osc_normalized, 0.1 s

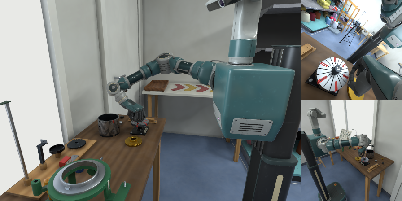R 452 -240 75, -12 1 -99, -99 9 12, 0, tips 18 40 106, 19 53 108, 7 44 66, -10 42 59, -22 41 54. Base. Camera 236 613 469, 16 -94 -29, -99 -17 0

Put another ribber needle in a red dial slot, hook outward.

[0.008, -0.045, -0.026, -0.003, -0.014, -0.029, 1.00, 0.000, 0.000, 0.000, 0.000, 0.000, 0.000, 0.000, 0.000, 0.000, 0.000, 0.000, 0.000, 0.000, 0.000, 0.000, 0.000, 0.000, 0.000]
